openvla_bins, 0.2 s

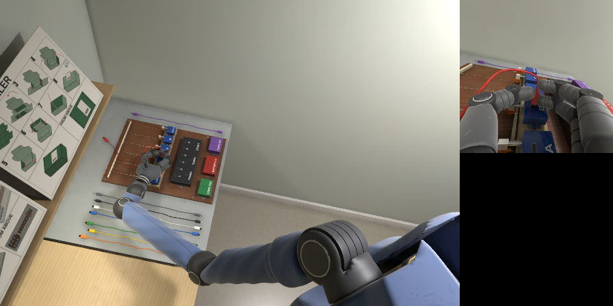R -324 -4 1731, 29 -66 70, 96 19 -22, 2, tips 0 -13 159, 15 11 160, -15 10 160. Base. Camera 1557, 12 -54 -83

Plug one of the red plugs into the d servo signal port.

127 128 128 128 128 128 0 128 128 128 128 128 128 128 128 128 128 128 128
